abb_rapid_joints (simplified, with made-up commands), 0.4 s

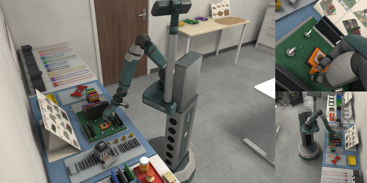R joints -67 29 130 -17 0, 231 439 35, 0 0 -100, 39 92 0, 0, tips 15 39 124, 16 55 125, 6 44 69. Torso joints 602. Base. Camera -608 1209 1064, 50 -65 -57, -80 -61 -1
MoveAbsJ [-66.9,29.2,130.3,-16.5,-0.1], v10, fine, tool0;
g_MoveTo 0.0;
Set_thumb [15.2,38.7,124.3];
Set_index [16.2,55.2,125.4];
Set_middle [6.2,43.9,69.1];
Set_torso [601.7];
Set_base [0.0,0.0,0.0];

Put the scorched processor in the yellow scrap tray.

MoveAbsJ [-66.9,23.4,130.8,-11.2,-0.1], v100, fine, tool0;
Set_thumb [16.2,51.7,119.3];
Set_index [18.2,43.2,120.4];
Set_middle [6.3,44.0,64.2];
